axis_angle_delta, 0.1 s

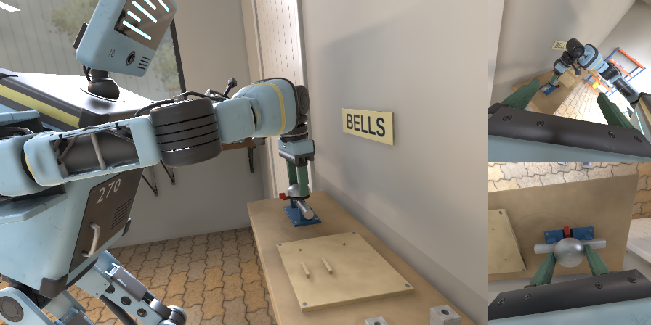R 570 17 76, 0 0 -100, -34 94 0, 55. L 402 256 268, 51 -84 -18, -76 -55 35, 110. Base. Camera 558 -683 315, -16 96 -23, 98 13 -13

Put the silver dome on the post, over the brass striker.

right position: 0.0 0.0 -0.2; rotation: 0.00 0.00 -1.00 24.5; gripper: 4.9
left position: 0.0 0.0 0.0
base: 0.0 0.0 0.0
